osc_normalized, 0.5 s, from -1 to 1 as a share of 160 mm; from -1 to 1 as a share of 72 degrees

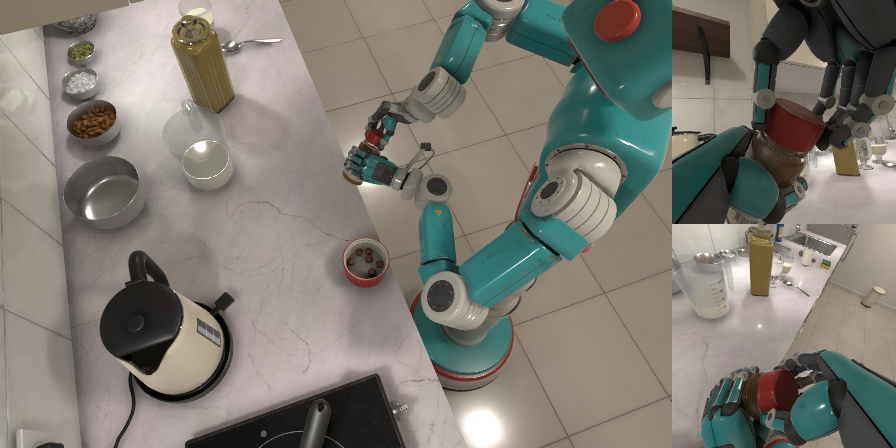R 358 77 1099, 21 54 -81, 66 -69 -30, 30, tips 4 11 81, 18 50 83, 4 53 82, -8 48 80, -18 46 72. L 387 90 1061, 82 -43 -37, -56 -55 -62, 12, tips 9 -15 79, 14 -38 80, 3 -36 81, -8 -40 79, -18 -50 72. Camera 182 581 1807, 21 -40 -89, -90 -44 -1

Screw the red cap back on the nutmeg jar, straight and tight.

[0.006, 0.001, 0.000, 0.017, 0.049, -0.066, 0.52, 0.000, 0.000, 0.000, 0.000, 0.000, 0.000, 0.000, 0.000, 0.000, 0.000, 0.000, 0.000, 0.000, 0.000, 0.000, 0.000, 0.000, 0.000, 0.000, 0.000, 0.000, 1.00, 0.000, 0.000, 0.000, 0.000, 0.000, 0.000, 0.000, 0.000, 0.000, 0.000, 0.000, 0.000, 0.000, 0.000, 0.000]
